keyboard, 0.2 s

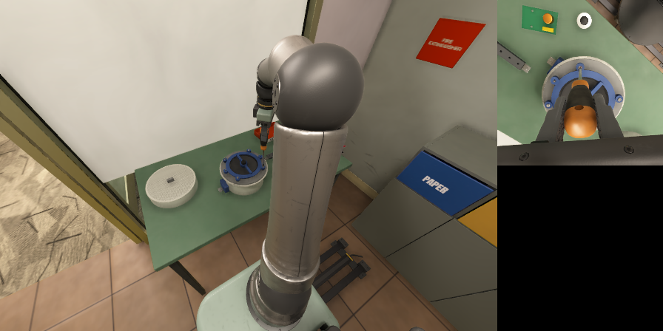R 63 424 558, 0 100 0, -27 0 -96, 31. Base. Camera 723, 0 73 68, 100 0 0

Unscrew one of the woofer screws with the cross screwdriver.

> s1 q25 x10
